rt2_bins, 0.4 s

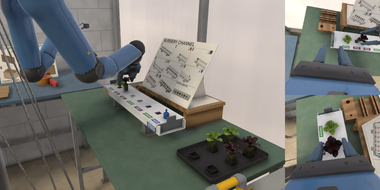R 516 198 1013, 1 63 -78, 100 -2 0, 61. L 414 396 1124, 64 -6 -77, -9 -100 1, 38. Base. Camera 45 -847 1321, 45 83 -33, 87 -48 -2

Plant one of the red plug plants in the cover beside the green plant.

0 127 129 111 129 127 125 93 128 128 128 128 128 128 152 128 128 128
